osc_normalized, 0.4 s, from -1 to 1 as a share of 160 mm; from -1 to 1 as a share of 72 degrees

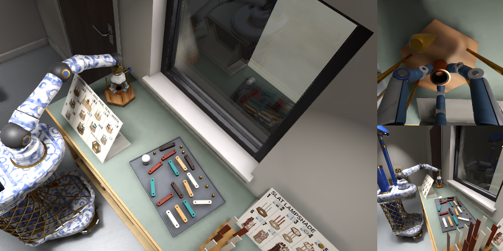R 674 132 66, 1 0 -100, -47 -88 -1, 33, tips 0 -24 145, 22 11 145, -21 14 146. Base. Camera 64 -828 1423, 47 30 -83, 71 -69 15

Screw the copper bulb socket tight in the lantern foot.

[-0.145, 0.000, 0.000, 0.004, 0.000, 0.002, 0.74, 0.000, 0.000, 0.000, -0.007, 0.005, -0.001, -0.006, 0.000, 0.008, 0.000, 0.000, 0.000]
